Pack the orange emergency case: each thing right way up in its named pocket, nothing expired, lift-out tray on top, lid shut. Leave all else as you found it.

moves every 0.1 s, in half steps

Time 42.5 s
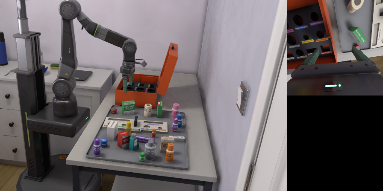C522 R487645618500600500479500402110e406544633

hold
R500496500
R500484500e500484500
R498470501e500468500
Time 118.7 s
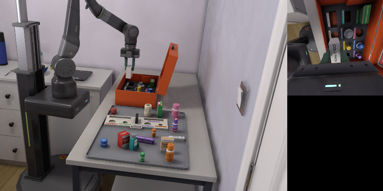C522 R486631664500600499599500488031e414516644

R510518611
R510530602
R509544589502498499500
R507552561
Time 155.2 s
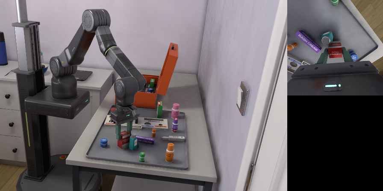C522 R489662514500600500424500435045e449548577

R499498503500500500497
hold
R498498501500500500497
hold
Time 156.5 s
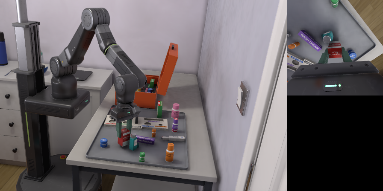C522 R489657514500600501424500435040e447546578

R496404525499484498500
R493402548500478500500
R492414571500478500500
R492436592498480501500
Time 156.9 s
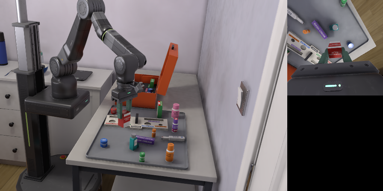C522 R488638523501600500434501425040e440535589

R490456604500480500500
R489474610501482502500
R488484613500484500500
R489492614500486500500
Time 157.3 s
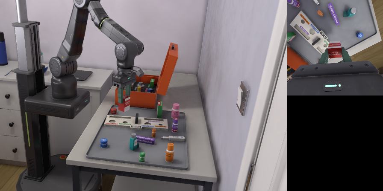C522 R486632546500600499445500417040e432525605

R487496615502486499500
R489498614503484501500
R489498614500484500500
R492500615500486500500
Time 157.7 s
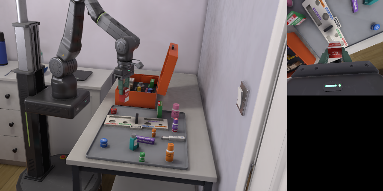C522 R483631570500600500455500411040e424519618

R492498615500486500500
R494498614503484501500
R496498615502484499500
R498500614502484499500
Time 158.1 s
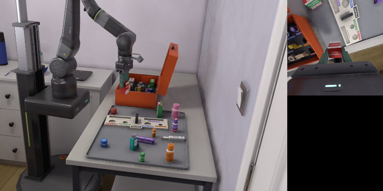C522 R482631595500600500465500406040e416516628

R501500615500484500500
R502506614500484500500
R503514611503484501500
R505530601503484501500
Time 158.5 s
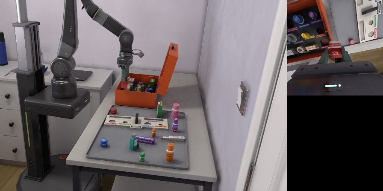C522 R482633619500600499477499403040e412515634

R506546587502482499500
R503556558502484499500
R502556529502488499500
R500548509502492499500
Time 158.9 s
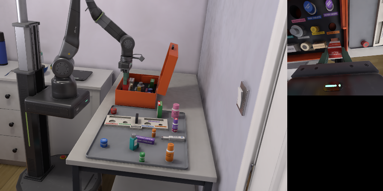C522 R483644633500600500488500401040e420517638

R501536502
R499518498500500500500
R499506498
hold
